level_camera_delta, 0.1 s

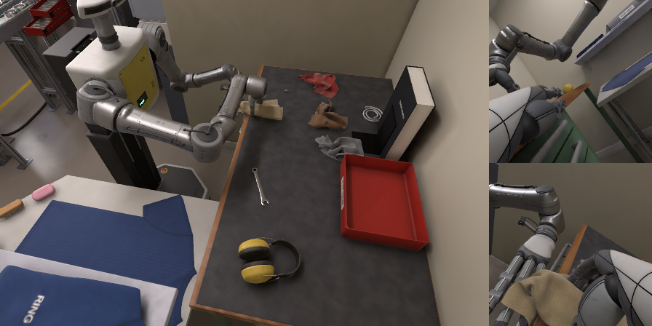R 34 876 1028, -9 100 2, 22 0 97, 72, tips 11 7 134, 25 95 135, 6 95 135, -11 95 132. L -56 978 1064, 2 77 -64, -2 64 77, 38, tips 30 -105 101, 29 -152 108, 5 -165 110, -19 -158 104. Base. Camera 1820, -1 78 62, 100 1 0

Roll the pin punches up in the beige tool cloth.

R504500499500500500499t500500500i500500500m500499501r500500500 L500506500500500500501t500501500i500497496m500500500r500499498 B500500500
